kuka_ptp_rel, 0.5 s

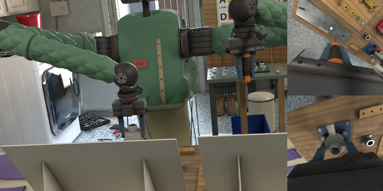R joints 111 29 -114 117 -79 70 85, 642 -9 108, 0 0 -100, 4 100 0, 59. L joints 99 69 -79 120 102 -104 70, 624 380 282, 0 0 -100, 30 -95 0, 29. Torso joints 631. Camera 1869 260 584, -95 -17 -27, -14 98 -12

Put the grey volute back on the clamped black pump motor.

R: PTP_REL {A1 0.03, A2 0.25, A3 -0.08, A4 0.09, A5 -0.14, A6 0.05, A7 -0.01}
R: GRIP(49.3)
L: GRIP(0.0)
